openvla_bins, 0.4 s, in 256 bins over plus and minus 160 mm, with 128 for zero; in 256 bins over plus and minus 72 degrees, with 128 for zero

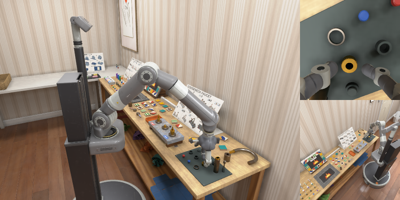R 317 347 1178, 1 91 41, 3 -41 91, 40, tips 0 -33 176, 30 125 157, 0 30 178, -30 125 157. Base. Camera 822, -1 -92 -39

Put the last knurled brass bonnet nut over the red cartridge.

128 137 132 128 128 128 68 128 128 128 128 128 128 128 128 128 128 128 128 128 128 128
